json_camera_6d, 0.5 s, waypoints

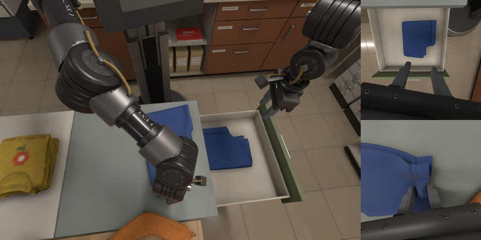R -35 212 629, -7 33 94, 26 92 -30, 27. L 270 -37 591, -11 47 87, 12 -87 48, 44. Base. Camera 1523, 3 -46 -89
{"right": {"position": [-0.035, 0.212, 0.629], "rotation": [0.962, -0.230, 0.146, 0.264, 0.917, -0.298], "gripper": 0.027}, "left": {"position": [0.270, -0.037, 0.591], "rotation": [-0.987, -0.157, -0.041, 0.118, -0.868, 0.483], "gripper": 0.044}, "base": [0.000, 0.000, 0.000]}

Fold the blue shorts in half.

{"right": {"position": [-0.036, 0.210, 0.633], "rotation": [0.962, -0.230, 0.145, 0.263, 0.923, -0.280], "gripper": 0.022}, "left": {"position": [0.270, -0.037, 0.591], "rotation": [-0.987, -0.157, -0.041, 0.118, -0.868, 0.482], "gripper": 0.044}, "base": [0.000, 0.000, 0.001]}
